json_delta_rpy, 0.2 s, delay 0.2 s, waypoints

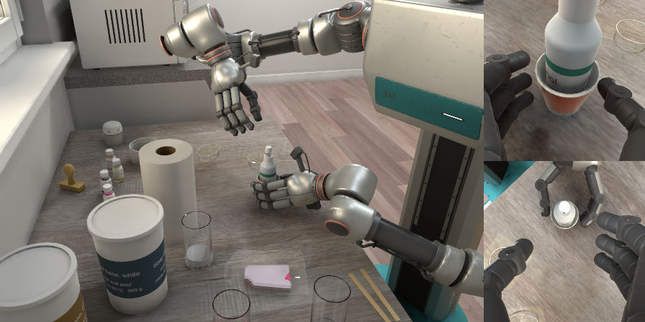R 429 -241 200, -19 47 -86, 89 45 4, 63, tips 0 -41 145, 23 39 146, 0 39 147, -23 39 146. L 408 -181 42, 19 -90 -39, -98 -21 0, 66, tips 0 43 145, 23 -41 147, 0 -40 147, -23 -40 147. Base. Camera 955 465 583, -51 -71 -49, -81 58 0

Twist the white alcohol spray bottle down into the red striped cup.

{"right": {"position": {"x": 7.6, "y": -20.2, "z": 12.0}, "rotation": {"roll": -0.1, "pitch": 0.1, "yaw": 0.1}, "grip": 0.49, "thumb": {"thumb_x": 0.0, "thumb_y": 0.3, "thumb_z": 0.0}, "index": {"index_x": 0.0, "index_y": 0.5, "index_z": 0.0}, "middle": {"middle_x": 0.0, "middle_y": 0.2, "middle_z": 0.0}, "ring": {"ring_x": 0.0, "ring_y": 0.3, "ring_z": 0.0}}, "left": {"position": {"x": -6.9, "y": 41.9, "z": 20.0}, "grip": 0.60, "thumb": {"thumb_x": 0.0, "thumb_y": 5.0, "thumb_z": -0.1}, "index": {"index_x": 0.0, "index_y": -4.7, "index_z": -0.1}, "middle": {"middle_x": 0.0, "middle_y": -5.5, "middle_z": -0.2}, "ring": {"ring_x": 0.0, "ring_y": -6.2, "ring_z": -0.2}}, "base": {"forward": 0.1, "left": 0.1, "turn_left": 0.0}}
